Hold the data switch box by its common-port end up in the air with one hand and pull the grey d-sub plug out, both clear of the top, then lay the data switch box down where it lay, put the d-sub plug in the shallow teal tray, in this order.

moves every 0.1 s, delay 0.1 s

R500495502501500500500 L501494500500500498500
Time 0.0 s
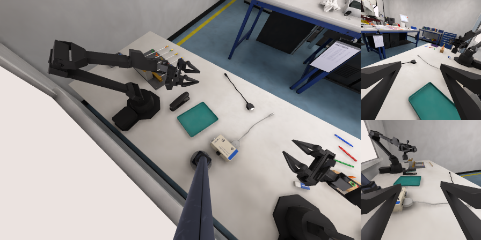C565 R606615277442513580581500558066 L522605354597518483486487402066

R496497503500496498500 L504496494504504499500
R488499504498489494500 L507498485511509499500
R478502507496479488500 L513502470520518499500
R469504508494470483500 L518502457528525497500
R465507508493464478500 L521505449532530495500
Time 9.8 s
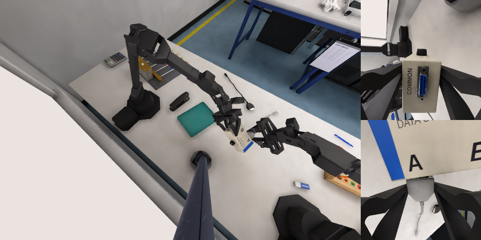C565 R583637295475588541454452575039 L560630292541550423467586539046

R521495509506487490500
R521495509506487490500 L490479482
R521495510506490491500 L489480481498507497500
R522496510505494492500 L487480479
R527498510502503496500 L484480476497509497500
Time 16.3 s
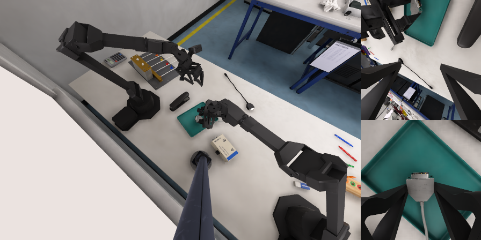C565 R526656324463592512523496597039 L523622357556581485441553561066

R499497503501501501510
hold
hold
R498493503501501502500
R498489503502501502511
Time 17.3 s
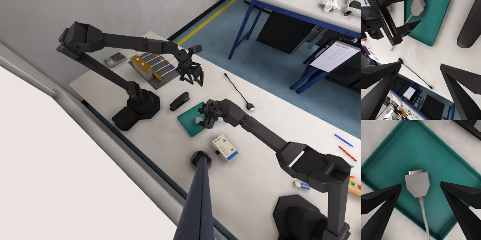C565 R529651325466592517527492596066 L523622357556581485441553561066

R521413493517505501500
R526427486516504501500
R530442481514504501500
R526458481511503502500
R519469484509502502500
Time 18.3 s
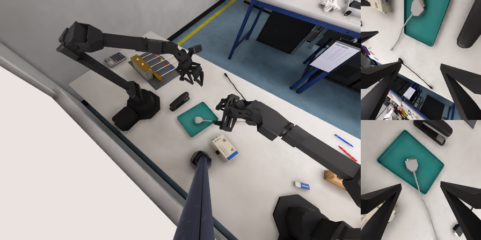C565 R542630317470588537533474591066 L523622357556581485441553561066

hold
hold
hold
hold
hold
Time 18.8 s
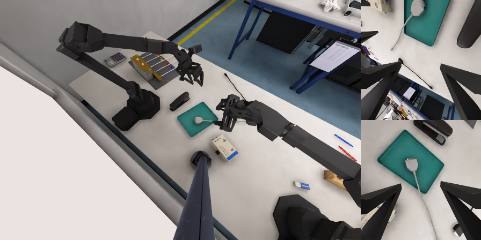C565 R542630317470588537533474591066 L523622357556581485440553561066

hold
hold
hold
hold
hold
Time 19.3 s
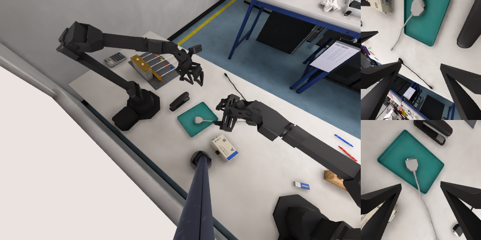C565 R542630317470588537533474591066 L523622357556581485440553561066

done
